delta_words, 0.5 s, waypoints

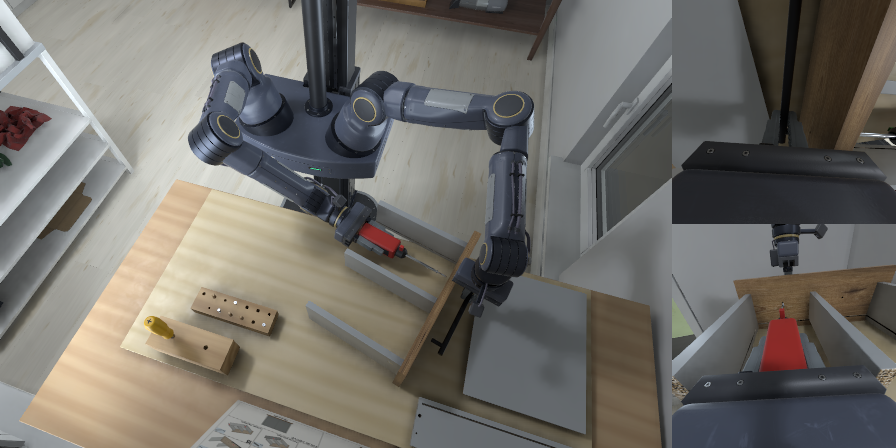R 112 908 475, 83 11 -55, -55 0 -84, 42. L 304 895 325, -1 100 2, -84 -2 54, 11. Base. Camera 988, -1 86 51, 100 2 0

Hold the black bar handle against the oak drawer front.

R right 4 up 1 near 1 tipaway 0 close 10 L left 4 up 1 away 3 tipnear 1 close 11 B500500500
